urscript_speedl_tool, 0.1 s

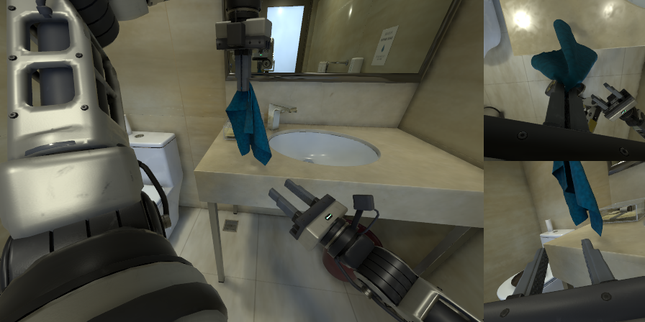R 94 251 297, -61 -15 78, 79 0 61, 45. L 3 44 440, 0 100 0, 91 0 -42, 3. Camera 1104, 0 51 86, 100 0 0

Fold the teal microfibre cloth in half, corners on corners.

speedl(in_tool([0.000, 0.000, 0.000, 0.00, 0.00, 0.00]), a=5) # right
rq_move(151) # right
speedl(in_tool([-0.066, 0.057, -0.143, 0.00, 0.01, -0.11]), a=5) # left
rq_move(253) # left
